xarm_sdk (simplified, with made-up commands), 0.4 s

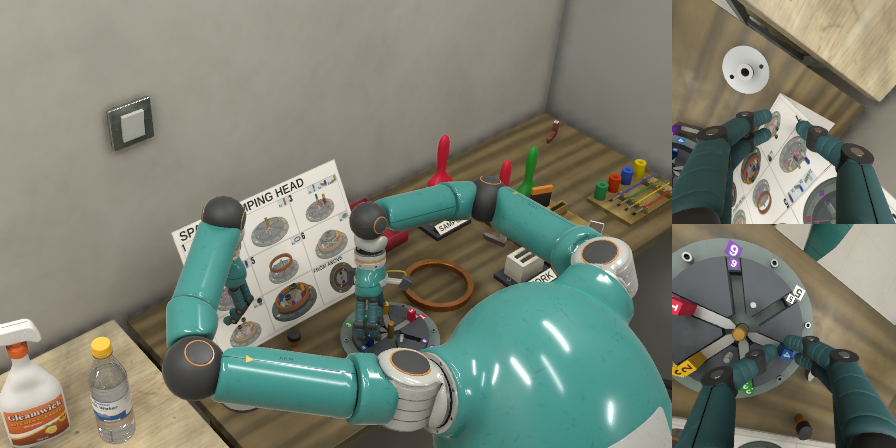R 370 60 856, -28 12 -95, -54 80 26, 13, tips 0 -16 145, 12 8 144, -12 19 147. L 504 319 959, 12 2 -99, 85 51 11, 26, tips 0 22 145, 12 -21 147, -12 -22 146. Base. Camera -616 921 2172, 62 -48 -63, -60 -80 2
right.set_servo_cartesian([370.5, 59.7, 856.0, 164.8, -9.0, -143.8])
right.set_gripper_position(86)
right.move_thumb(0.0, -16.3, 145.2)
right.move_index(11.5, 7.7, 144.0)
right.move_middle(-11.5, 19.3, 146.7)
left.set_servo_cartesian([504.4, 318.8, 958.8, 173.4, 2.3, 120.4])
left.set_gripper_position(177)
left.move_thumb(0.0, 21.8, 145.0)
left.move_index(11.5, -21.2, 146.6)
left.move_middle(-11.5, -21.8, 146.3)
base.move(0.0, 0.0, 0.0)

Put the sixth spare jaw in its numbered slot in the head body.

right.set_servo_cartesian([367.7, 69.7, 885.4, 166.4, -8.6, -153.4])
right.set_gripper_position(178)
right.move_thumb(0.0, -22.7, 145.2)
right.move_index(11.5, 20.7, 146.0)
right.move_middle(-11.5, 21.3, 146.7)
left.set_servo_cartesian([504.6, 318.9, 958.7, 173.3, 2.4, 120.4])
left.set_gripper_position(176)
left.move_thumb(0.0, 22.8, 145.0)
left.move_index(11.5, -21.1, 146.7)
left.move_middle(-11.5, -21.9, 146.2)
base.move(0.1, 0.0, 0.0)
